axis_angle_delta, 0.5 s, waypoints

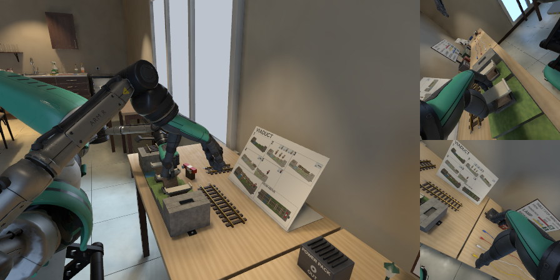R 401 -282 356, 0 0 -100, 100 0 0, 96, tips 15 -12 123, 21 106 124, 4 106 125, -13 107 122, -28 104 102. L 466 154 101, 9 -19 -98, 3 98 -19, 27, tips 15 -25 124, 24 -67 125, 6 -68 125, -10 -43 55, -22 -42 51. Base. Camera 235 -720 594, 41 84 -35, 90 -43 2

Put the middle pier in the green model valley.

right position: 0.0 0.0 0.0
left position: 0.3 -0.6 -0.4; rotation: 0.88 0.47 0.01 8.3; gripper: 1.2; thumb: 0.1 -1.6 -0.4; index: -0.1 0.9 -0.2; middle: 0.0 0.7 -0.2; ring: 0.0 0.0 0.0; little: 0.1 0.0 0.0
base: 0.0 0.0 0.0
